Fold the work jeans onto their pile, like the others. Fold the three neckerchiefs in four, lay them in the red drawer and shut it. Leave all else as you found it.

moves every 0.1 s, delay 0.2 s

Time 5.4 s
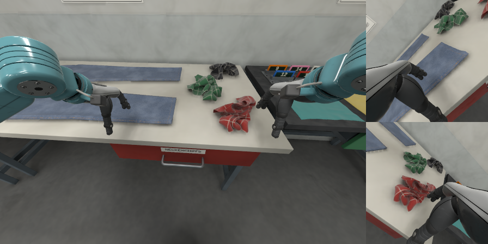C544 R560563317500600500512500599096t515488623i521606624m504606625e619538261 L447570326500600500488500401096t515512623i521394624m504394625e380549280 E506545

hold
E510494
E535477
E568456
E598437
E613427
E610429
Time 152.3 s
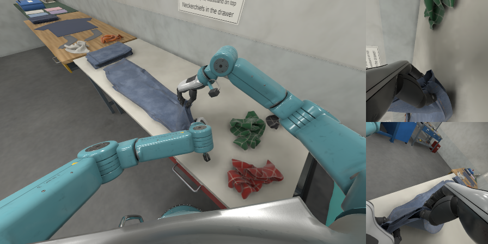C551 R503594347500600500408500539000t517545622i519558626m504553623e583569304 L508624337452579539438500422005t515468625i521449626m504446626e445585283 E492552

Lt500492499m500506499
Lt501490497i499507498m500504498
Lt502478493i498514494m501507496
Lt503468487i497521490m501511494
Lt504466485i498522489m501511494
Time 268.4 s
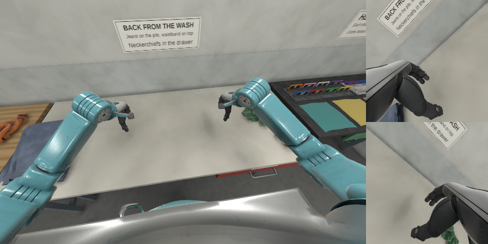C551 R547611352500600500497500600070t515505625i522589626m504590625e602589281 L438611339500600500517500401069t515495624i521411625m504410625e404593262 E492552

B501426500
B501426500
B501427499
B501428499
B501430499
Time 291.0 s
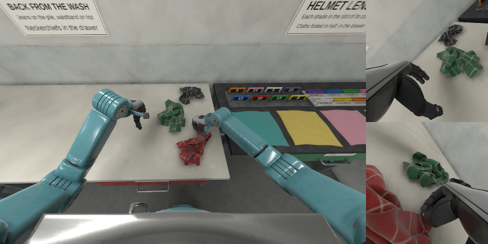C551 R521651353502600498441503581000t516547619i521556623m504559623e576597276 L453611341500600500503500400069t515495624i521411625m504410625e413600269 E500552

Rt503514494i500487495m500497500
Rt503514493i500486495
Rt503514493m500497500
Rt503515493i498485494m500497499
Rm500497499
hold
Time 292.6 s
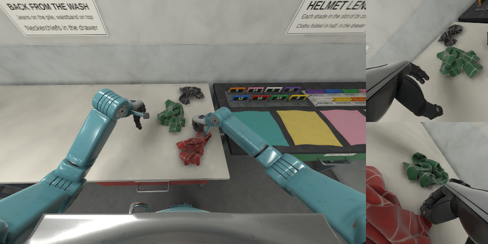C551 R521651353501600498441503581000t515545623i522556625m504554625e576597276 L453611341500600500503500400069t515495624i521411625m504410625e413600269 E500552

Ri500494500m500495500
Ri499494499m500495500
Rt501510497i499494497m500497498
Rt502522492i498487494m501494496
R500503500t504532486i498481491m501490494
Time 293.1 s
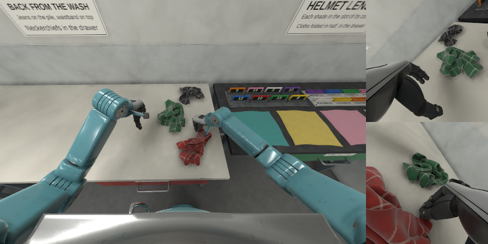C551 R521650353501600498441502581000t515543626i522552626m504550626e576597276 L453611341500600500503500400069t515495624i521411625m504410625e413600269 E500552

R500503500t505534484i498479490m501489494
hold
R501503500
hold
R501504500
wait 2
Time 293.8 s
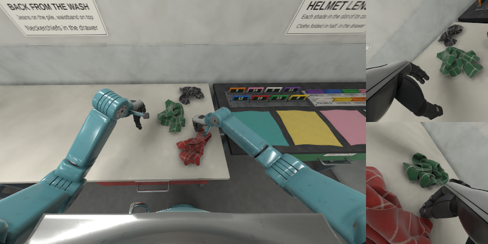C551 R521651353501600498441502581000t514546625i521550625m505549625e576597277 L453611341500600501503501400069t515495624i521411625m504410625e413600269 E500552

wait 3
R501497500
R501494499
R501488499
R501484499i498479490
R500481499
R499481498
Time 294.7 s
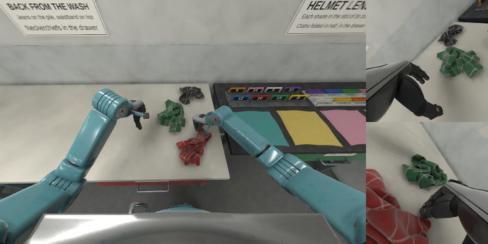C551 R521647352502600498441503581000t514547625i521551626m505549625e577597276 L453611341500600500503500400069t515495624i521411625m504410625e413600269 E500552

R499482498
R500482498
R499482497
R498482497t501496500i500499500m499501500
R497484497i501500500m498502500
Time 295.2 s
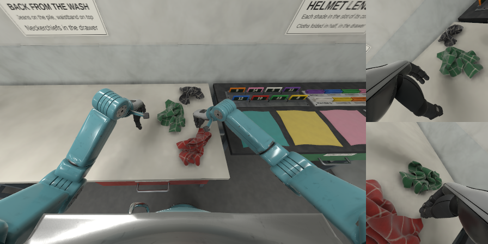C551 R521637351501600498441503581000t514547624i521551626m505549625e580595277 L453611341500600500503500400069t515495624i521411625m504410625e413600269 E500552

R497486497t500496499
R497489497t500499499
R498491498t500501499
R499495499t501503499i500501500m500499500
Ri500501500m501499500
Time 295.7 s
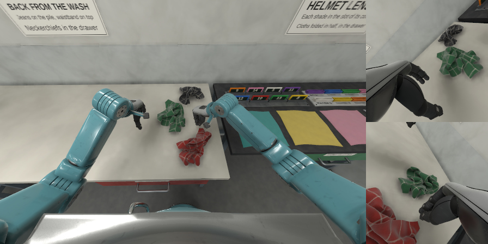C551 R520630350502600498441503581000t513541624i522550625m503551625e580594278 L453611341500600500503500400069t515495624i521411625m504410625e413600269 E500552

Ri500501500
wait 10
Rt501503499
hold
Ri501503501m500499500
hold
Rm500499499
Ri500501500
hold
Rt501503499
hold
hold
Rm500499500
Rt501504499
hold
Rt501503499
hold
hold
hold
hold
hold
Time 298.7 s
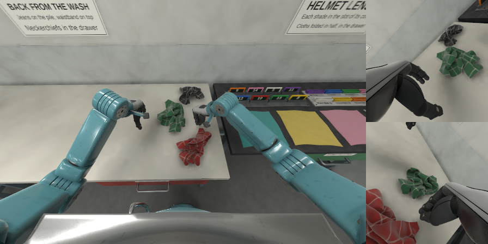C551 R519629350501600498441503581000t513541624i522548625m504550626e580594279 L453611341500600500503500400069t515495624i521411625m504410625e413600269 E500552

hold
hold
hold
hold
hold
hold
hold
hold
hold
hold
hold
hold
hold
hold
hold
hold
hold
hold
hold
hold
hold
hold
hold
hold
hold
hold
hold
hold
hold
hold
hold
Ri501503500
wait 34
R501500500499502500500i501503501
R502500500498505499500t501501499i501505502m500500499
R503500500496508498500t500495499i500509501m500506500
R503500500495509498500t500496500i500506501m500503500
R503500500495510498500t500492500i500509500m500508500
R504500500496510498500t501496501i499505500m500504500
R503500500496510498500t501492500i499508499m500509500
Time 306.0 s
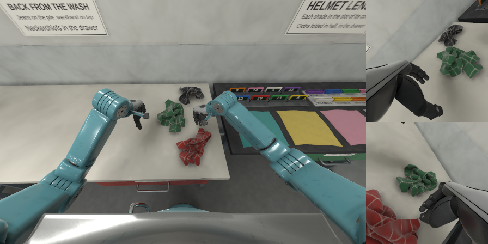C551 R521629349503600492449508586001t513538623i523555626m504554625e579594279 L453611341500600500503500400069t515495624i521411625m504410625e413600269 E500552

R503500500495510498500t501497500i499503499m500504500
R503501500495510498500t501493500i500507499m500508500
R503501499496510498500t500497500i500503500m500503500
R502500499496510498500t500492500i500507500m500508500
R502500499495509498500t501497501i499502500m500503500
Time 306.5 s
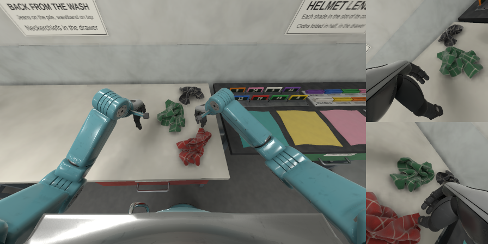C551 R522630349504599483466517593018t514530624i522564625m504563625e575593281 L453611341500600500503500400069t515495624i521411625m504410625e413600269 E500552

R502501500495509498500t501493501i499507500m500508500
R502501499496509498500t501489500i500511500m500511500
R501504498496509498500t500485500i500515500m500515500
R501507498495508499500t500486500i500514500m500514500
R501511497495507499500
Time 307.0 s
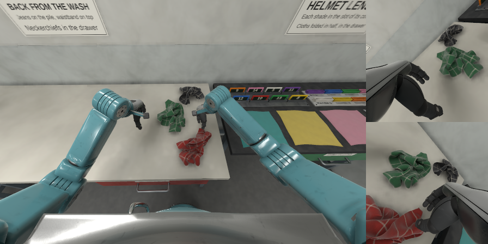C551 R523630348503597475483525595038t515521624i521574625m504574625e572593283 L453611341500600500503500400069t515495624i521411625m504410625e413600269 E500552

R501514497495506499500
R501516496495507500500t500498500
R501516497495507500500
R501514498497505500500
R500511500498503499500
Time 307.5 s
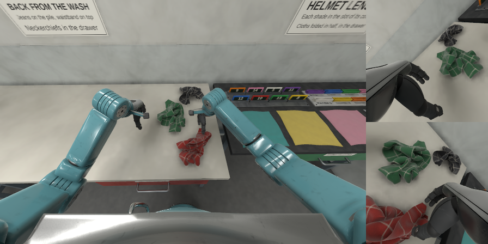C551 R524637346500594465498535594066t515506624i521587625m504587625e568594283 L453611341500600500503500400069t515495624i521411625m504410625e413600269 E500552

R500510500
R500509500
R500509500
R500509500
R500508500
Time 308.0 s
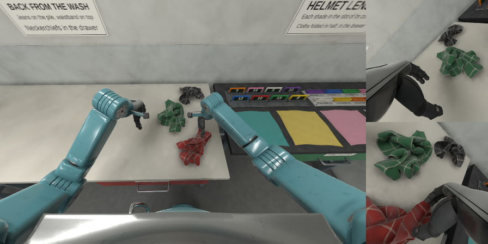C551 R524642346500593462502538593066t515506624i521587625m504587625e566594282 L453611341500600500503500400069t515495624i521411625m504410625e413600269 E500552

R500506500
R500505500
R500504500
hold
hold
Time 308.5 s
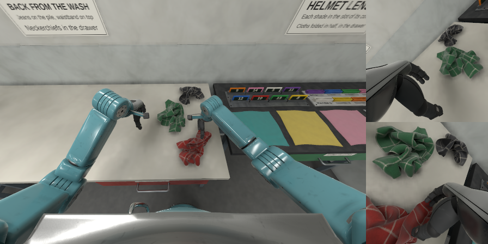C551 R524645346500593462502538593066t515506624i521587625m504587625e566595282 L453611341500600500503500400069t515495624i521411625m504410625e413600269 E500552

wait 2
R500501500
R500502500
R500503500
R500503500
R500503500
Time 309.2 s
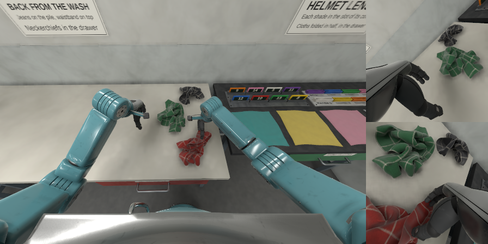C551 R524646346500593462502538593066t515506624i521587625m504587625e566595281 L453611341500600500503500400069t515495624i521411625m504410625e413600269 E500552

hold
Rm501500500
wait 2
R500502502
R501502506
R501502510i500502500m500501501
R501502512m500502501
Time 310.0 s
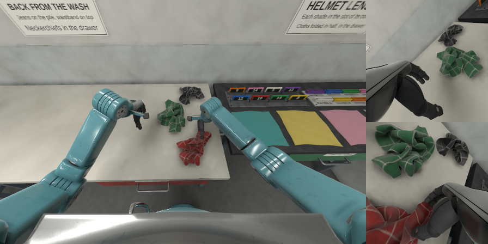C551 R524647347500593463502537593065t515506624i521586625m504587625e565595282 L453611341500600500503500400069t515495624i521411625m504410625e413600269 E500552

R501502512i501503500
R501502512i501504500
R501502512
R501502512i500504500m499504500
R501502512
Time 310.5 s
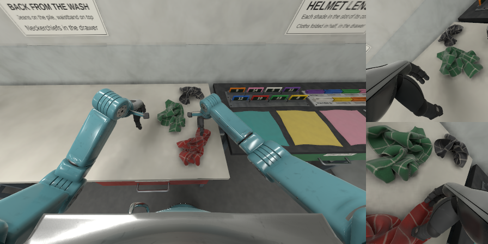C551 R524647352500593463502537593065t515506624i521586625m504586625e563592286 L453611341500600501503501400069t515495624i521411625m504410625e413600269 E500552

R501502512i500504500
R502502512i500504500
R502502512
R501502509
hold
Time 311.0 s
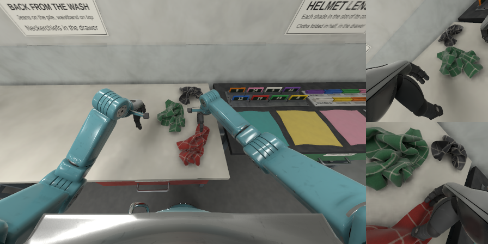C551 R525647359500593463502537593066t515506624i521587626m504588625e559587290 L453611341500600501503501400069t515495624i521411625m504410625e413600269 E500552

R501503501
Rm501502501
hold
hold
R502504499502500500500
R502505498506500500500m500502500
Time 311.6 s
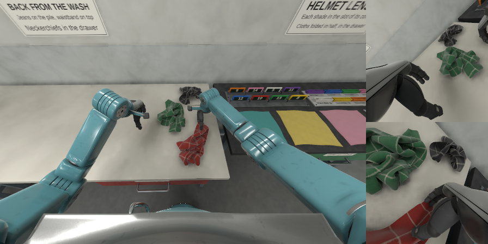C551 R525647361500593463502537593066t515506624i521588626m504587626e557585292 L453611341500600501503501400069t515495624i521411625m504410625e413600269 E500552

R503506497510501500500
R503506496511501500500i500502499
R502507496512500500500
R501507496512500500500
R501506496512500500500i500499500
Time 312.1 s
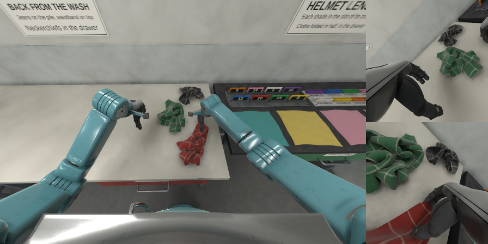C551 R525648361500598478502522598067t515506624i521589625m504588625e562591286 L453611341500600500503500400069t515495624i521411625m504410625e413600269 E500552

R501506496511500500500i500498501
R501506497508500500500
R501505498506500500500
Ri500499500
hold
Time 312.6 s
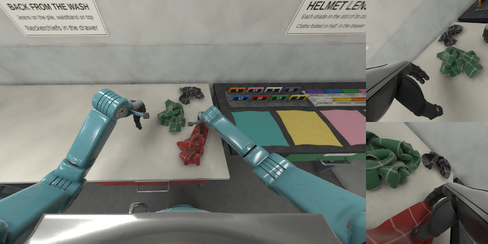C551 R525650360500600497502503600067t515506624i521588626m504588625e567598278 L453611341500600500503500400069t515495624i521411625m504410625e413600269 E500552

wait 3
R500504500
hold
Rt500501500
hold
R501505500
hold
Rt501501500
hold
Rt501502500
Rm500502501
Rt501504500i500498500m500498501
Rt501507500i500496500m500498500
R501504499t501517499i500489500m500494500
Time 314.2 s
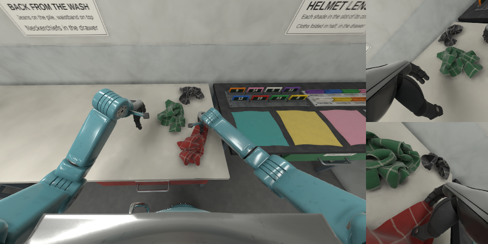C551 R525650360500600500502500600066t515506624i521587625m504587625e568599277 L453611341500600501503501400069t515495624i521411625m504410625e413600269 E500552

Rt501526497i499484499m500490499
Rt501524496i499485498m500490499
R501505499t501514498i500490498m500491499
Rt500503500m500493500
Rt499497502i500499501
